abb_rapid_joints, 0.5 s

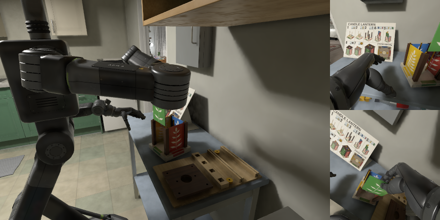R joints 81 34 -79 130 46 -90 89, 402 -37 306, 7 16 -98, 99 9 9, 0, tips 15 40 125, 24 52 126, 6 54 125, -10 43 56, -22 42 51. L joints -30 19 -10 130 -4 -30 61, 339 155 111, 46 -52 -71, -88 -39 -28, 96, tips 15 12 123, 21 -106 124, 4 -106 125, -13 -107 122, -28 -104 102. Torso joints 396. Base. Camera 94 -794 540, 38 86 -35, 91 -42 -2
T_ROB_R: MoveAbsJ [81.1,34.2,-78.8,129.6,46.3,-89.7,88.7], vmax, fine, tool0;
T_ROB_R: g_MoveTo 0.0;
T_ROB_R: Set_thumb [15.5,40.5,124.5];
T_ROB_R: Set_index [24.1,52.5,126.3];
T_ROB_R: Set_middle [6.4,54.0,125.1];
T_ROB_R: Set_ring [-9.9,43.0,56.2];
T_ROB_R: Set_little [-22.0,42.1,50.9];
T_ROB_L: MoveAbsJ [-30.5,19.2,-10.2,130.0,-4.1,-30.5,60.7], vmax, fine, tool0;
T_ROB_L: g_MoveTo 96.0;
T_ROB_L: Set_thumb [15.0,12.0,123.1];
T_ROB_L: Set_index [21.1,-105.6,124.2];
T_ROB_L: Set_middle [4.0,-106.2,125.3];
T_ROB_L: Set_ring [-12.6,-106.9,121.5];
T_ROB_L: Set_little [-28.1,-104.4,102.2];
Set_torso [396.2];
Set_base [0.0,0.0,0.0];

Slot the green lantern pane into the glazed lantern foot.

T_ROB_R: MoveAbsJ [79.6,34.6,-79.9,129.9,44.2,-88.6,88.5], vmax, fine, tool0;
T_ROB_R: Set_thumb [19.1,59.4,116.8];
T_ROB_R: Set_index [21.2,41.8,122.2];
T_ROB_R: Set_middle [6.1,46.8,121.1];
T_ROB_R: Set_ring [-10.0,43.2,56.1];
T_ROB_R: Set_little [-21.7,42.1,50.8];
Set_base [0.1,0.2,0.0];
